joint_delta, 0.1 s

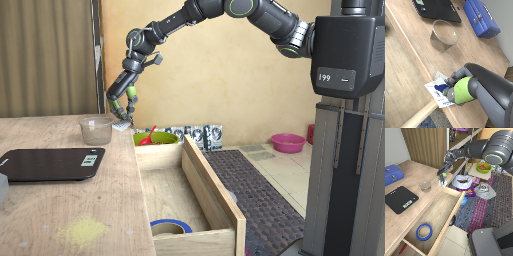R joints 124 8 -52 81 -112 49 118, 491 -442 194, -23 8 -97, 93 -27 -25, 0, tips 17 44 111, 24 60 112, 6 62 113, -11 59 111, -28 60 99. Torso joints 674. Camera 1150 438 473, -70 -66 -28, -69 73 0

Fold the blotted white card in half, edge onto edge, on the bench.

R516513524518547437439499t501506498i500495499m500500500r500500500l500500500
